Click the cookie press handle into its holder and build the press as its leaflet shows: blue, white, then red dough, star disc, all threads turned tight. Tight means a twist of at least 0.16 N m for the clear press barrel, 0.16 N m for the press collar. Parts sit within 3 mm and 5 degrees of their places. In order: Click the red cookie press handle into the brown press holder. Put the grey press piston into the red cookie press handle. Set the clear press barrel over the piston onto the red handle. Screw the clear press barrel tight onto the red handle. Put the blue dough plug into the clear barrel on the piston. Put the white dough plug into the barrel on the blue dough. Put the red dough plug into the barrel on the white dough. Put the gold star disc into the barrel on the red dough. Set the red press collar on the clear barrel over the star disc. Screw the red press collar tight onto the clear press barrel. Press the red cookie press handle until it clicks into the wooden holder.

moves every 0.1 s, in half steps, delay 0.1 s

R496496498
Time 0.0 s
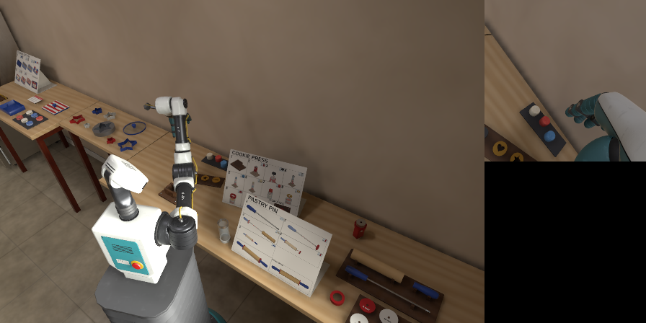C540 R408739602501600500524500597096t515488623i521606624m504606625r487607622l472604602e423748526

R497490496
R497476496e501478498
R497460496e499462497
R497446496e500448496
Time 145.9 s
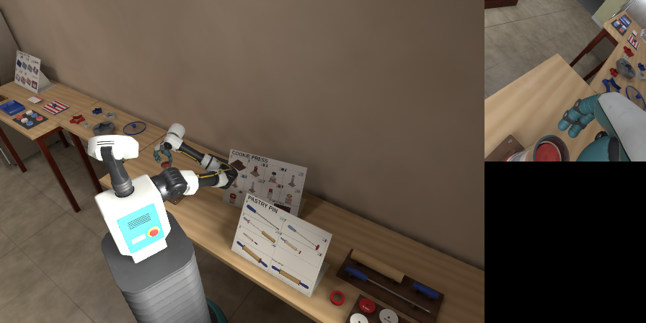C540 R383782594500600499409500541053t515513624i524581625m506581625r490540565l479539560e464774551

R497486501
hold
R496496498
hold
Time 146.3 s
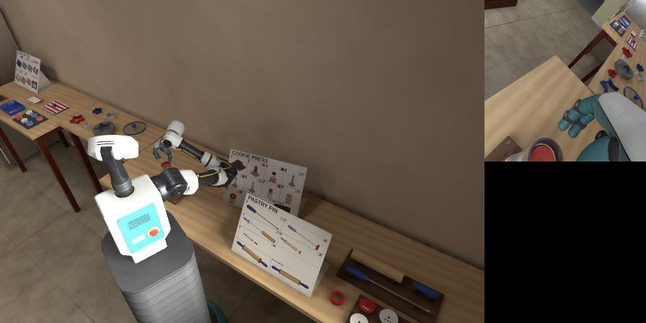C540 R383780594500600499409500541053t515513624i524581625m506581625r490540566l479539560e464774552

hold
Rt500497501i499504501m500495499
Rt500490501i497512501m499482489
Rt500481500i495519500m499469472
Rt500479498i494519498m500469458
Rt500484498i494513497m501483464
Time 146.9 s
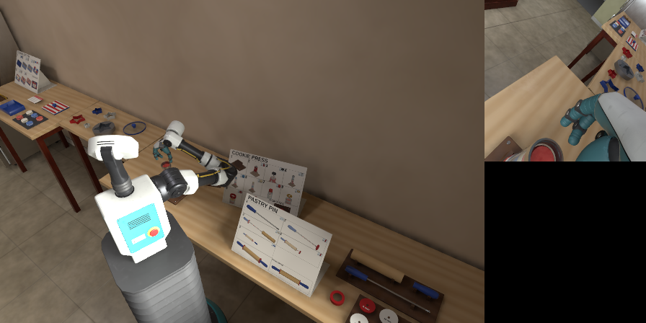C540 R383779594500600499409500541062t515499625i520597627m505555606r490540566l479539560e464774552

Rm501493481
Rm501499492
Rm500499495
hold
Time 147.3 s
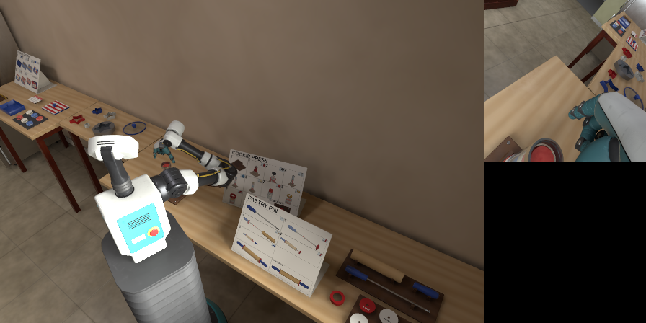C540 R383780594500600499409500541071t515488623i515606624m506544577r490540566l479539560e464774552

hold
hold
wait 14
R504490509500498500500t500515502i500489502
R513484523500496500500t500517499
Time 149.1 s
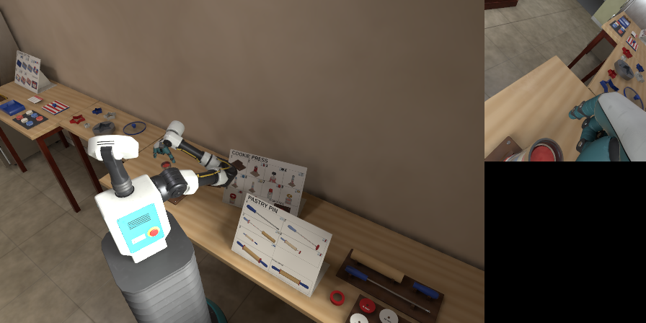C540 R383779594500600499409500541071t515488623i515605624m506543574r490540566l479539560e465773552

R525498538500494500500t500516497i500487501
R536522548500492500500t500511490i500489493
R549548553498488499500t500505493i500490489
R555562554500486500500t500503494i500495491
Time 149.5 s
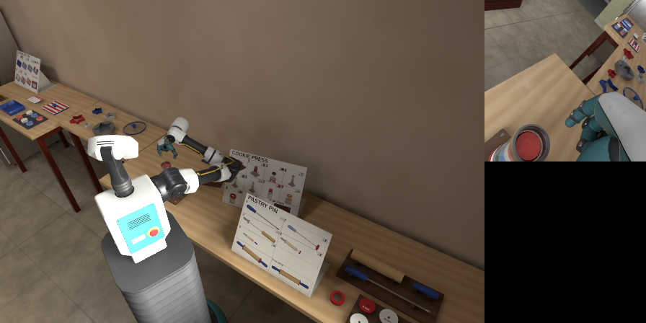C540 R390782602500600499407501536041t515509618i515587623m506543574r490540566l479539560e473763551

R560574549500486500500t500503494i500497492
R561578543500484500500t500504497i500499500
R564582538500484500500t500507497i500494500m500500498r500501498l500500498
R562584533502484501500t500501499i500499498m501500500r500501500l500499500
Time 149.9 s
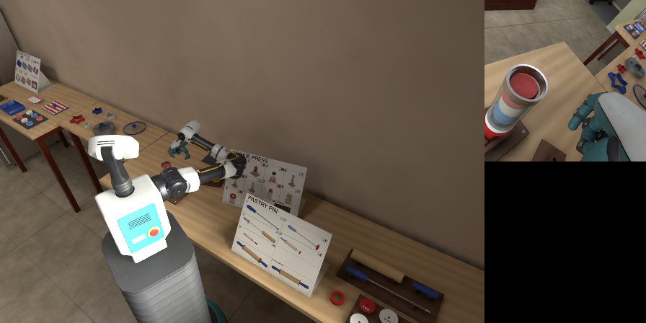C540 R403797612500600498403501525035t515513612i515582615m506543574r490540566l479539560e477759548

R563586526503484499500m500500501r500500501
R563586522503484499500m500500501r500500501l500500501
R560586518502486501500
R557584516502486501500
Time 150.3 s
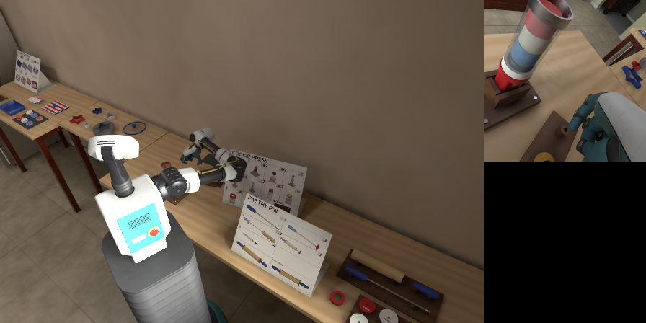C540 R416816618500600499401500515034t515513611i515581612m506543574r490540566l478539560e476765546

R546576511503488499500
R535568507501492498500
R520554504501496498500
R511540501
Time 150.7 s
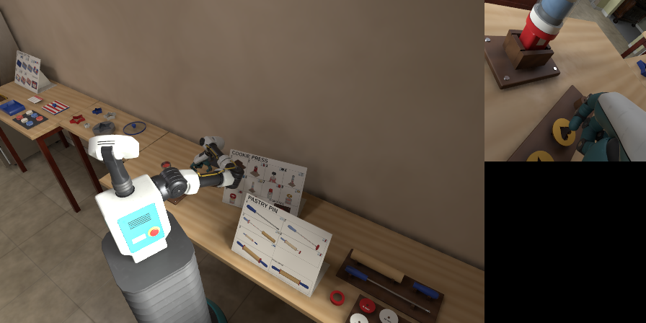C540 R425832620500600500400500508034t515513611i515581612m506544574r490541566l478539560e470774546

R504520500
hold
hold
R497496496
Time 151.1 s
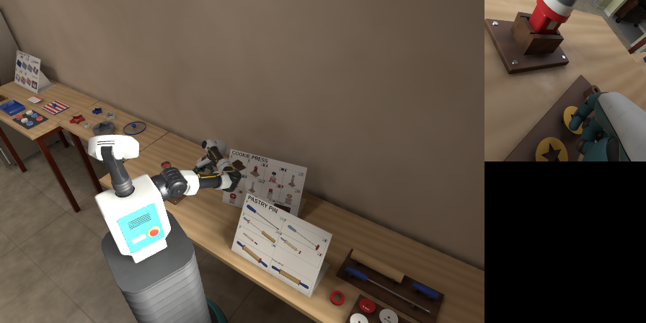C540 R426836621500600500400500507034t515513611i515581612m506544574r490541566l478539560e469776545

hold
R499504497500498500500
R501520498
R499530497
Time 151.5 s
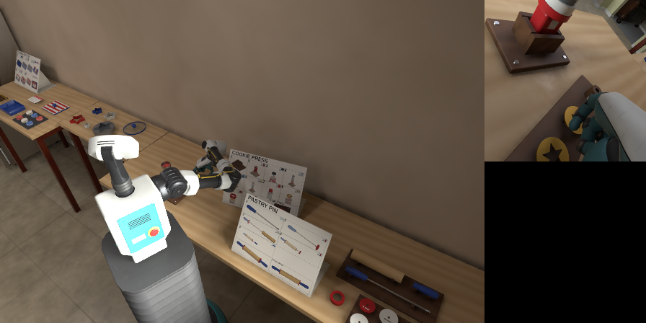C540 R426838621500600500400500506034t515513611i515581612m506544574r490541566l478539560e468777545

R499528497
R499518497
R499508497
hold
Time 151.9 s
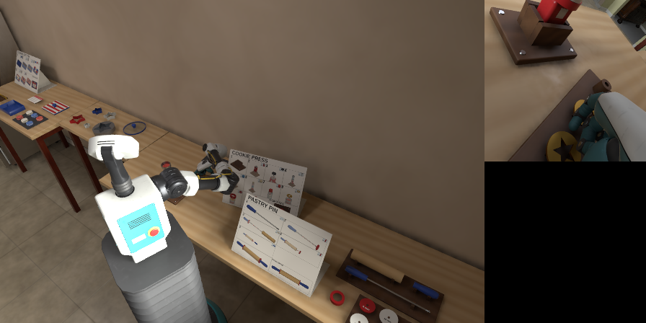C540 R426843621500600500400500506034t515513611i515581612m506544574r490541566l478539560e466780545

hold
hold
R498496499
Rt501504496i501495496
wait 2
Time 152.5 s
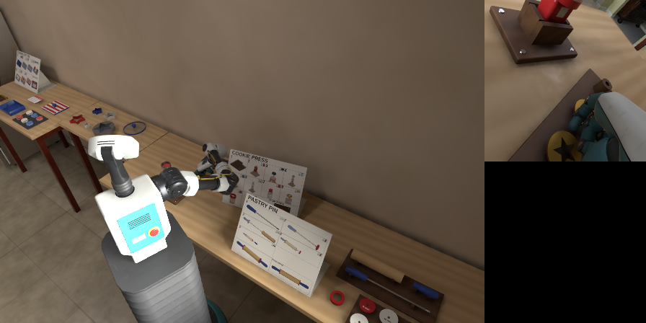C540 R426843621500600500400500506031t516515609i516578610m506544574r490541566l478539560e465780545

Rt500504498i500497499
Rt500505499i500495500
Ri500495500
Rt500501500i500499500
Ri500498499m500500499r500500499l501500499
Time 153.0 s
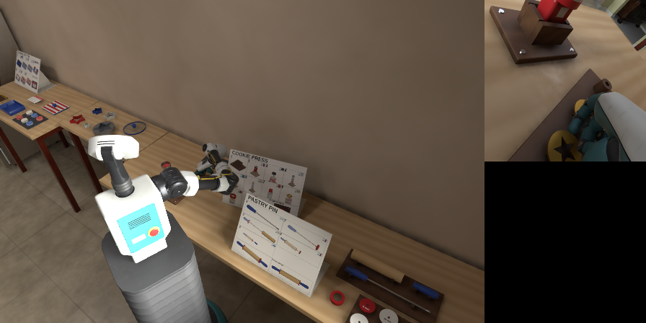C540 R426843621500600500400500506025t516519607i516574608m506544574r490541566l478539560e465780545

R499496497t500504499i500496498m500500497r500500497l501500497
R499490497
R499482497i501496499m500500497r500500497
R498474499m500500497r500500497l501500498
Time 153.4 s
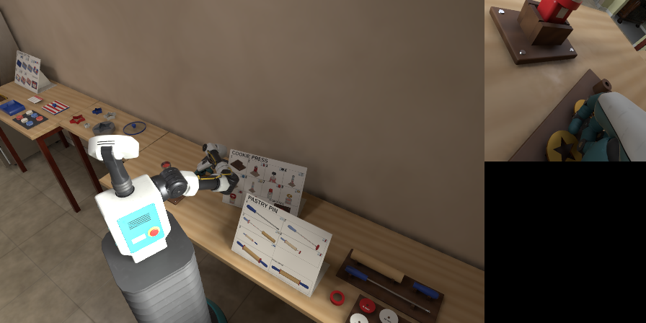C540 R426842621500600500400500506025t516519607i516574608m506544572r490541563l479539557e466779545

R496468498m500500497l501500498
R488456496500502500500m500500497r500500497l500500498
R480444494500504500500m500500497r500500497l500500498
R470430493500506500500
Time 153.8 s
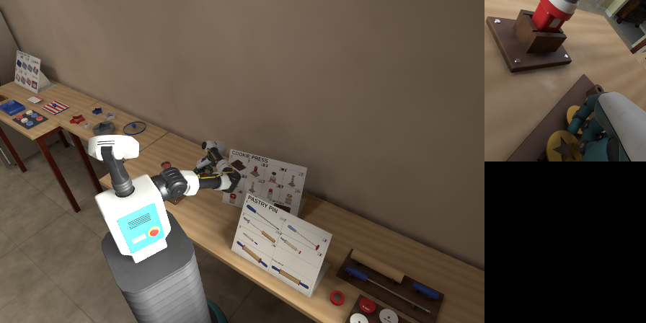C540 R425835620500600500400500507025t516519607i517574608m506544568r490540560l479539555e470775545

R462420491499508497500m500500497r500501498l500501498
R455408487499510497500
R449404485499512497500
R445400480498512499500t501504499m500501499r499501499l500501499
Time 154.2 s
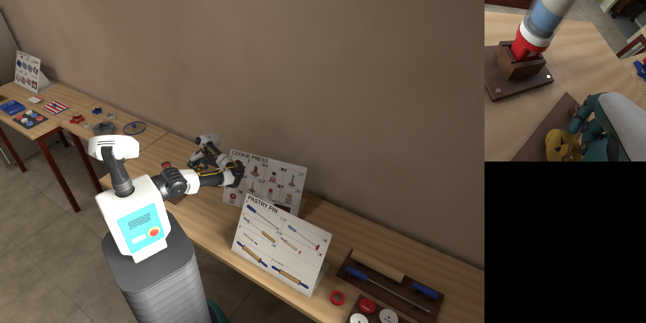C540 R417818619502600500401502513025t516519607i517574608m506544565r490541558l479540553e475766547

R442402477500512500500
R441404471500514500500
R439408466500516500500
R437416460499516502500
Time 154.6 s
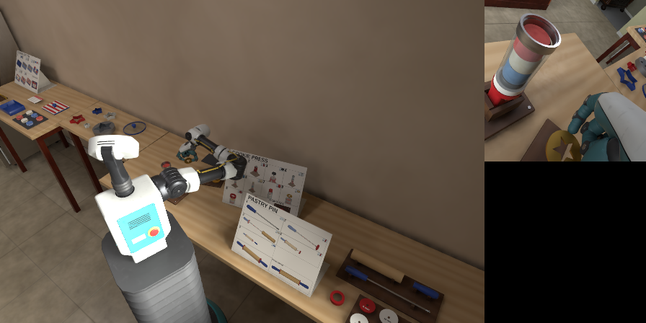C540 R406799614502600499403502523025t517519607i517574608m506545564r490542557l478541552e478757549

R435422452499516502500
R432434444499516502500
R433450438501514503500
R438474438501512503500
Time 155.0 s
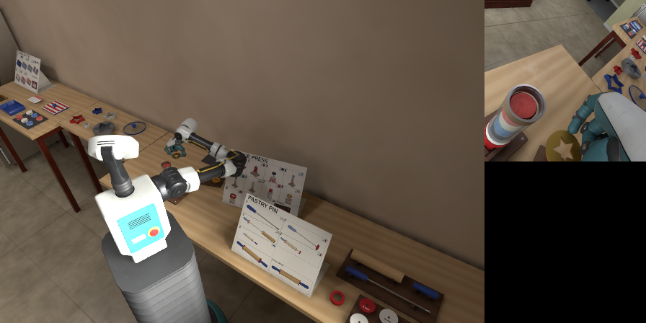C540 R393785604501600499406501534025t517519607i517574608m506545564r490542557l478541552e475759550

R447494445501510503500
R464514461
R478524477500504500500
R489518490
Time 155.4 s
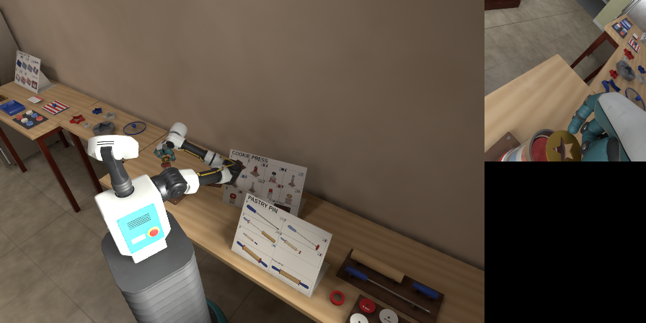C540 R384785594500600500408500539025t517519607i517574608m506545564r490542557l478541552e468773549

R496506495500500500500
hold
hold
hold
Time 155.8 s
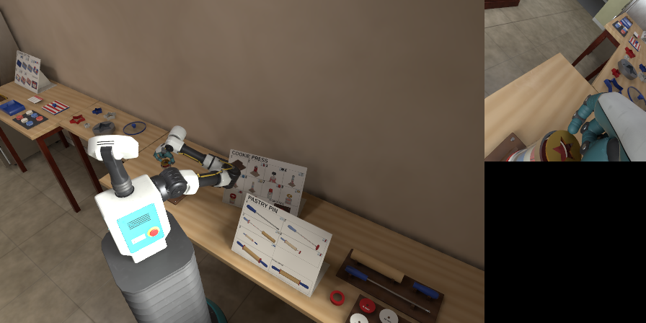C540 R384786593500600500408500540025t517519607i517574608m506545564r490542557l478541552e468773548

R494500503510500494500
R493504505518502491500
R494508503515502492500
R497510501
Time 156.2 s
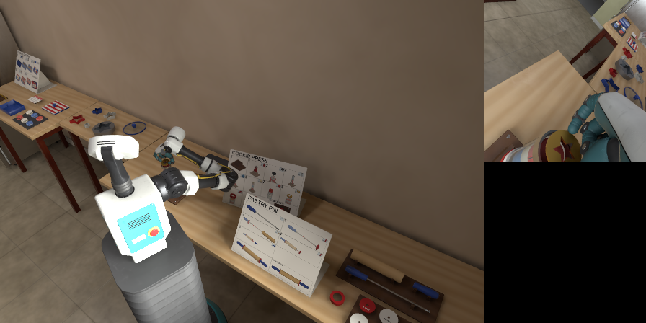C540 R383787594503600507408500540025t517519607i517574608m506545564r490542557l478541552e462782547

R498510499
R498508499
R496504498
R495502497
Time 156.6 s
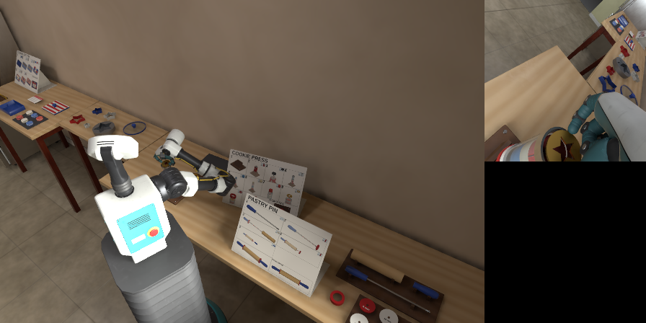C540 R384790595504600509408500540025t517519607i517574608m506545564r490542557l478541552e461784546

hold
R495498497
R495496497
R496496495
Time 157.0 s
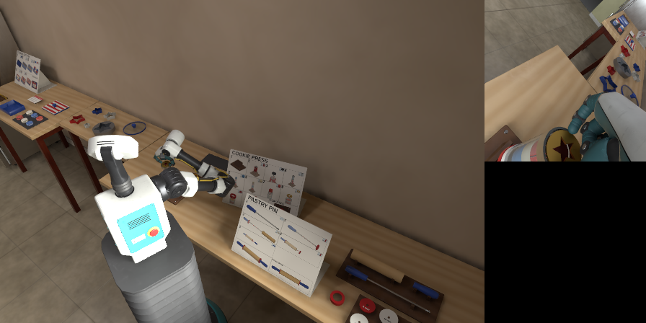C540 R383790594504600509408500540025t517519607i517574608m506545564r490542557l478541552e460785546

R496498498494500503500
R498500499488500505500
R497500501485500508500
R497500501485500508500
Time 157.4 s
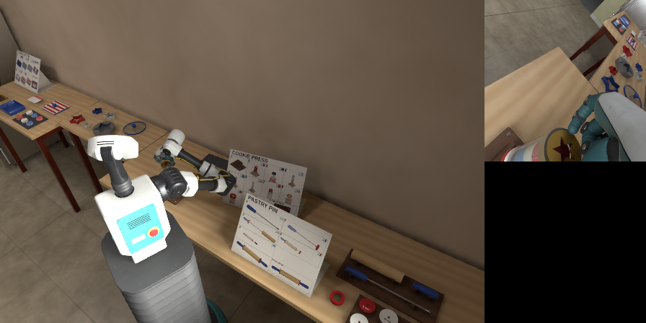C540 R383790594502600504408500540025t517519607i517574608m506545564r490542557l478541552e464780547

R497500501488500505500
hold
R496498500497500501500
hold
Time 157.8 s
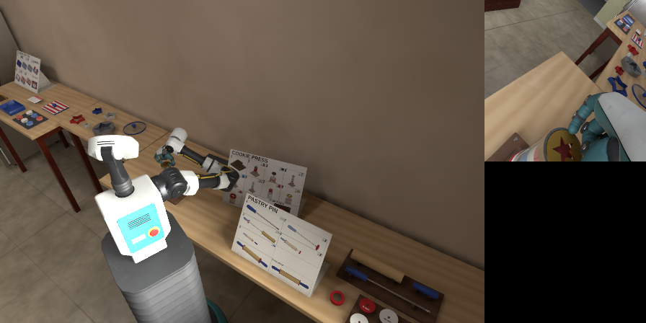C540 R383790594498600497408500540025t517519607i517574608m506545564r490542557l478541552e466777547

hold
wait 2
Rt500503499i500497499
Rt500501500i500499500
Rt500499500i500501500
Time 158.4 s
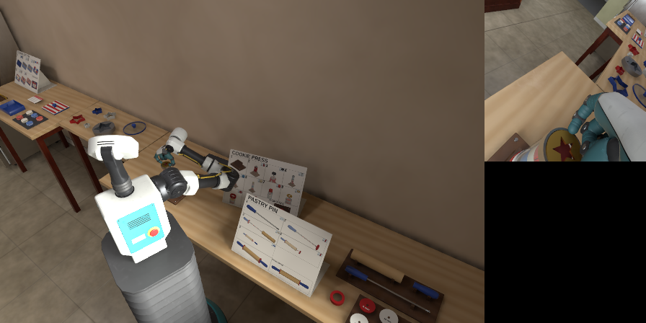C540 R383790594498600496408500540025t517519607i517574608m506545564r490542557l478541552e466777547

Rt500497501i500503500
Rt499496502i499504500
hold
R496500498t500497502i500502500
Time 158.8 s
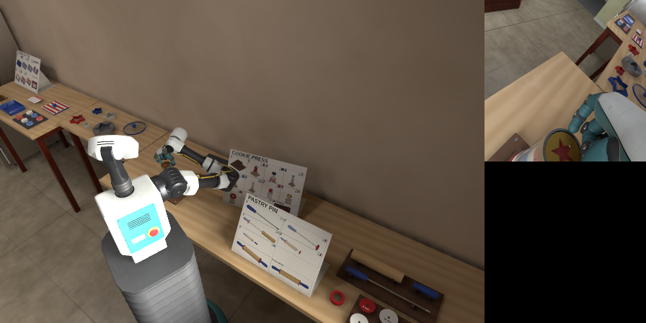C540 R383790594498600496408500540029t516516608i516577608m506545564r490542557l478541552e466777548

hold
Rt500498502
R497496501t500498502
R496490500t500498501
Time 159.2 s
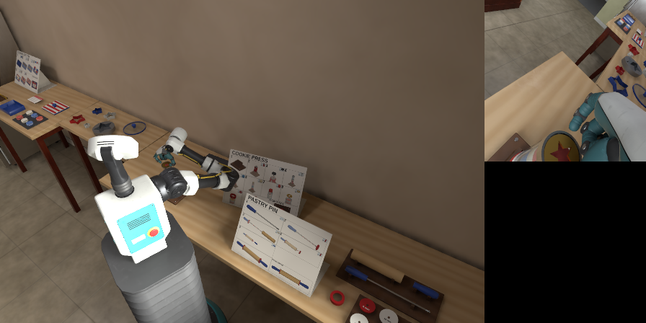C540 R383790594499600496408500540031t516515609i517578608m506545564r490542557l478541552e466777548

R496484500503500499500
R496476498505500498500t500500499m500500502r500500501l500500501
R496472498505500498500t500501498m500499505r500500502
R496474498504500497500i499500500m500499507r500499506l501498505
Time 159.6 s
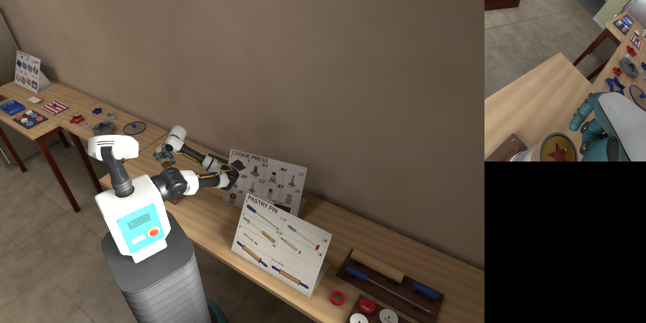C540 R383786594499600499408500540032t516514609i517578608m506544566r490542558l478541553e466775549

R496482500m500499507l501498505
Rm500500505r500500504l500500503
Rm500500503r500500502l500500502
R496498498r500500502l500500502
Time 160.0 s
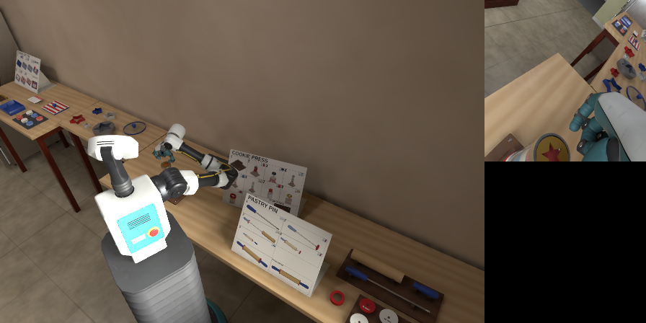C540 R383784594500600500408500540031t516515607i516578608m506543573r490541563l478540557e465776550

Rm500500501
hold
Rr500499501
hold
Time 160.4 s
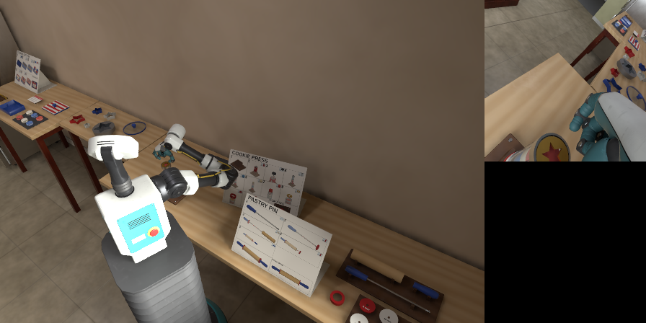C540 R383784594500600500408500540031t516515607i516578608m506543574r490540566l478539559e465776550

hold
R496496498
hold
hold
R496496500
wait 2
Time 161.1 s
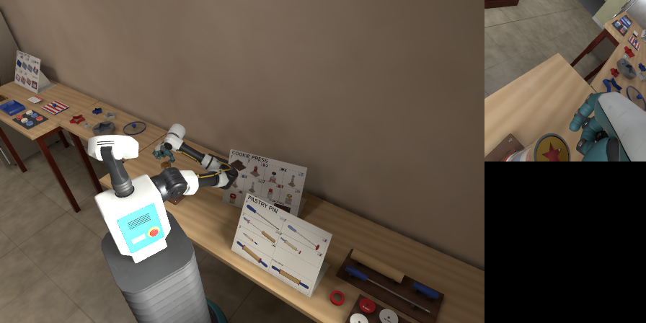C540 R383784594500600500408500540031t516515607i516578608m506543574r490540566l478539559e464776550

hold
Rt500500501i500501502m500500501
Rt501496508i500507510m499501510
Rt502488514i503517516m499513533
Rt498479514i505527512m499541547
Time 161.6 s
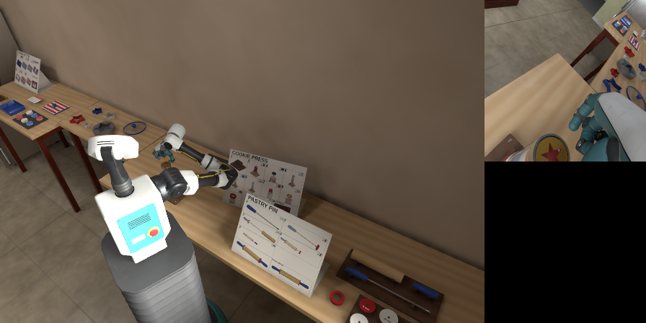C540 R383784594500600500408500540040t518510615i516587618m505544587r490540566l478539559e464776550

Rt499478508i507523504m501554539
Rt498486502i505509500m501544518
Rt500493500i503499501m501523503
Rt499498499i502498501m500513499
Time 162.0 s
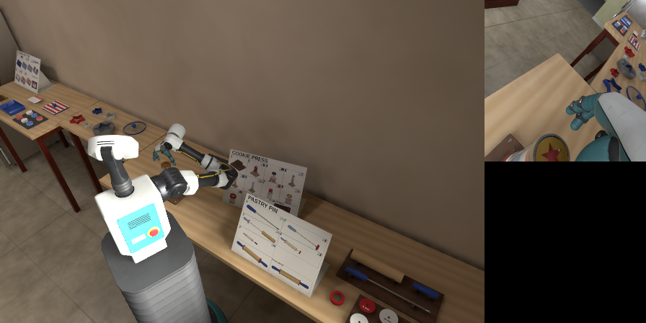C540 R383784594500600499408500540096t516489623i523607623m506598625r490540566l478539559e464776550

Ri501499501m500509500
Rt499499500
hold
hold
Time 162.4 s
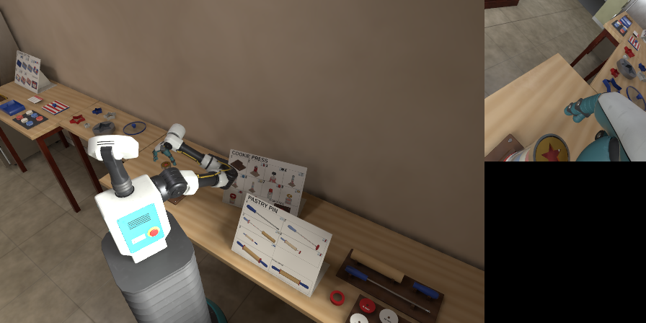C540 R383784594500600499408500540096t515487623i524606624m506607625r490540566l478539559e464776550

hold
R500480504t500512501i500488501m500488500
R504464514
R515454532502500501500t500507501i500492501m500489500
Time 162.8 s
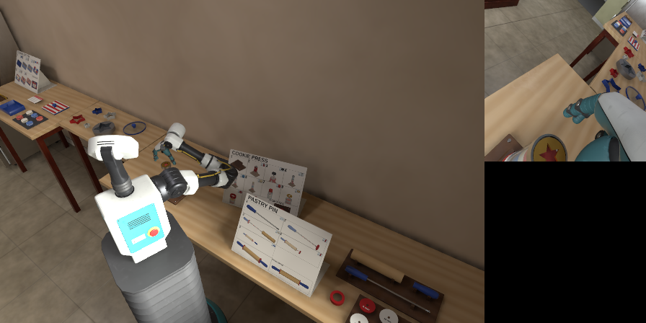C540 R384781595500600500408500540085t515497624i524596626m506598625r490540566l478539559e465773552

R522454552t500504500i500497500m500495500
R532456573500498500500t500505501m500498500
R537460585t500503500
R541462594499498502500t500503500m500498500
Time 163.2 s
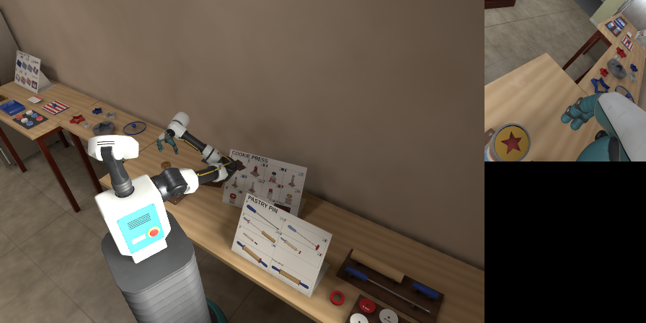C540 R391773609500600500408500539076t515502625i524593626m506593625r490540566l478539559e462768557

R544464597501498503500t500498500i500501500m501500500
R547468599502498501500t500499500i500500499
R546470597m500501500
R545472596502498501500i500499500
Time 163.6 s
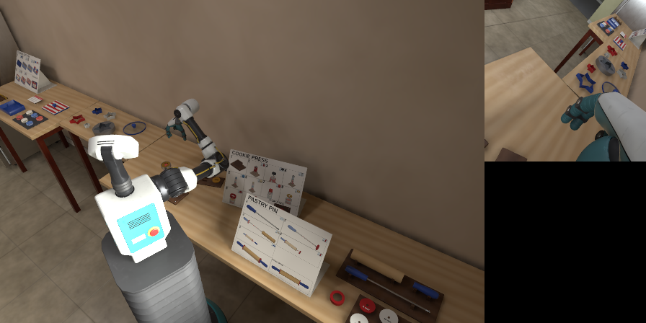C540 R400766630498600499408498538077t515501625i524593625m507593625r490540566l478539559e450766566

R543472590
R539476581501498498500
R533478567501498498500
R524482549
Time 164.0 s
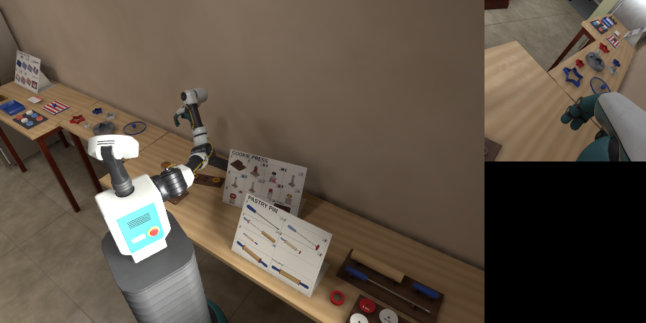C540 R408762647497600499407498536077t515501625i524592626m506593625r490540566l478539559e435756574

R518486534
R511492517
R504494505
hold
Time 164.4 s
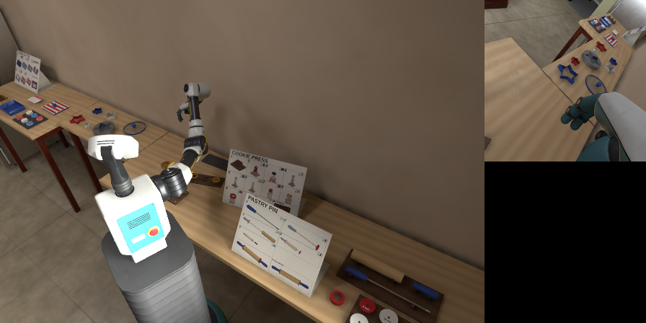C540 R411761653497600499407498536077t515501625i523592626m506593625r490540566l478539559e430749577

hold
hold
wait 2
R502496492
hold
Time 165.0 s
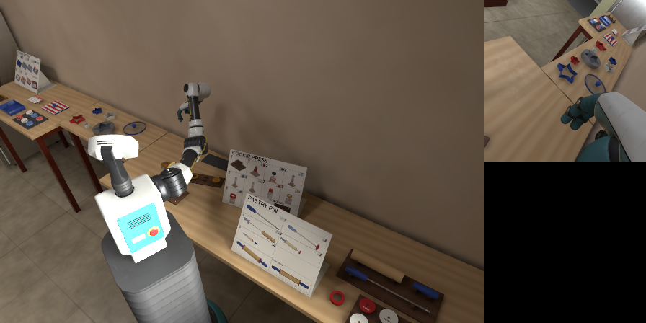C540 R411761653498600499407498536077t515501625i524592626m506593625r490540566l478539559e431750577

hold
hold
hold
B498499496
B494499489
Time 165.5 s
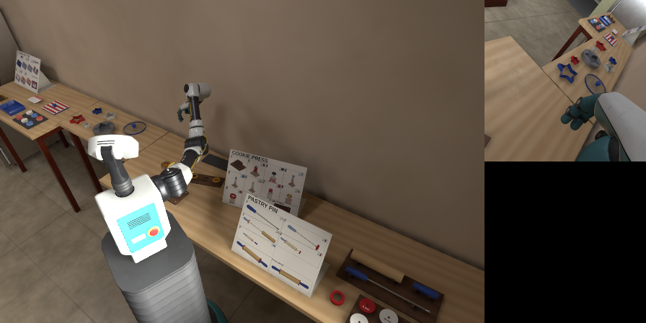C540 R411761652498600499407498536077t515501625i524592626m506593625r490540566l478539559e432750576

B488498480
B483497470
B478495461
B472495452
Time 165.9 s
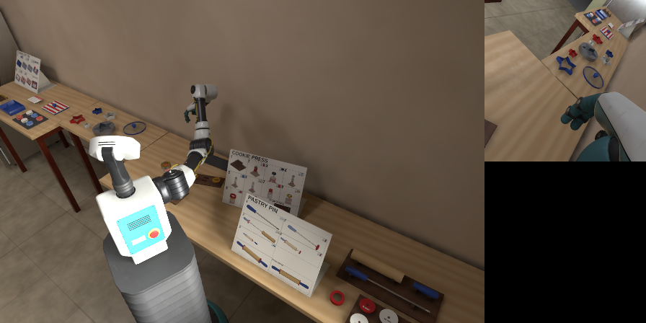C540 R428761646498600499410498543077t515501625i524592626m506593625r490540566l478539559e446750567

B468494445
B464494438
B461494432
B458494427
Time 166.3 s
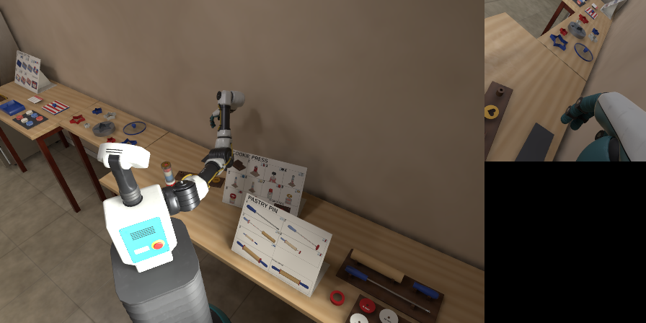C540 R468761625498600500418498558077t515501625i524592626m506593625r490540566l478539559e472750542

B455493423
B454493420
B454493419
B453493418
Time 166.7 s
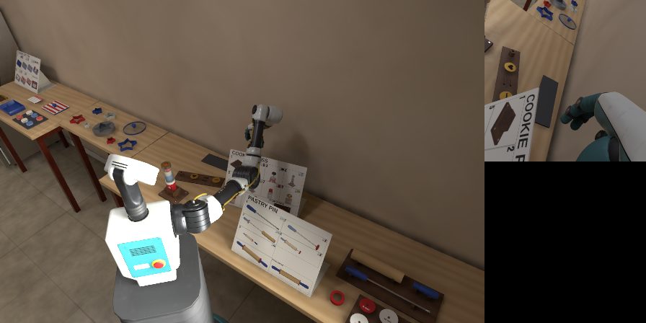C540 R514761585497600501434498575077t515501625i524592626m506593625r490540566l478539559e499750503

B452493418
B453493420
B456493423
B458494426
